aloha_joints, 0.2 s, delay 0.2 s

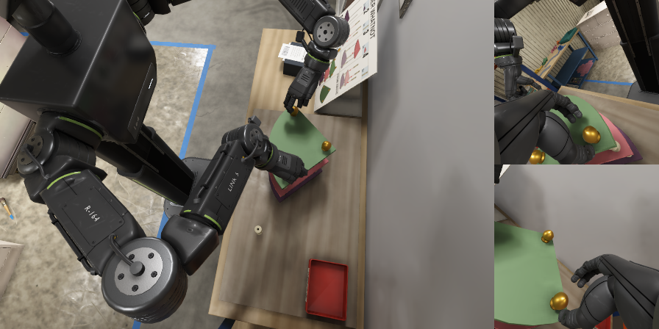R joints 104 36 -116 119 52 -68 95, 505 -92 297, 0 0 -100, 100 0 0, 42, tips 13 12 104, 20 67 106, 5 67 105, -9 34 56, -18 33 50. L joints 91 38 -101 81 130 -73 -85, 506 124 297, 0 0 -100, 48 88 0, 42, tips 13 -12 104, 20 -66 106, 5 -67 105, -8 -34 56, -18 -33 50. Torso joints 925. Base. Camera 491 -308 941, -14 32 -94, 98 17 -8
[1.589, 0.666, -1.758, 1.422, 2.261, -1.282, -1.480, 0.52, 0.013, -0.012, 0.104, 0.020, -0.066, 0.106, 0.005, -0.067, 0.105, -0.008, -0.034, 0.056, -0.018, -0.033, 0.050, 1.815, 0.629, -2.017, 2.078, 0.908, -1.187, 1.662, 0.53, 0.013, 0.012, 0.104, 0.020, 0.067, 0.106, 0.005, 0.067, 0.105, -0.009, 0.034, 0.056, -0.018, 0.033, 0.050, 0.925, 0.000, 0.000, 0.000]

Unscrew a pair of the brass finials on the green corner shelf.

[1.558, 0.644, -1.762, 1.402, 2.249, -1.258, -1.491, 0.53, 0.013, -0.012, 0.104, 0.020, -0.067, 0.105, 0.005, -0.067, 0.105, -0.008, -0.034, 0.056, -0.018, -0.033, 0.050, 1.776, 0.622, -2.033, 2.066, 0.851, -1.171, 1.680, 0.53, 0.013, 0.012, 0.104, 0.020, 0.066, 0.105, 0.005, 0.067, 0.105, -0.009, 0.034, 0.056, -0.018, 0.033, 0.050, 0.925, 0.000, 0.000, 0.000]
